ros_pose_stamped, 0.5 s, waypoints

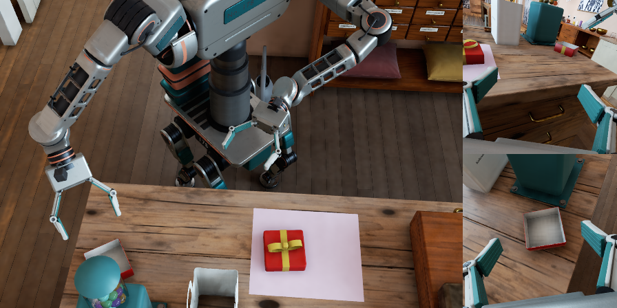R 383 -762 148, 66 -15 -74, -22 -98 0, 128. L 443 -293 75, 29 -95 -14, -96 -30 0, 131. Camera 1117 -914 1377, -44 37 -82, 65 76 -1
right_pose: {position: {x: 0.3831, y: -0.7624, z: 0.1481}, orientation: {x: 0.927, y: -0.101, z: 0.358, w: 0.039}}
right_gripper: {position: 0.1283}
left_pose: {position: {x: 0.4431, y: -0.2930, z: 0.0751}, orientation: {x: 0.607, y: -0.448, z: 0.528, w: 0.390}}
left_gripper: {position: 0.1305}

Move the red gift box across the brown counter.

finished: true
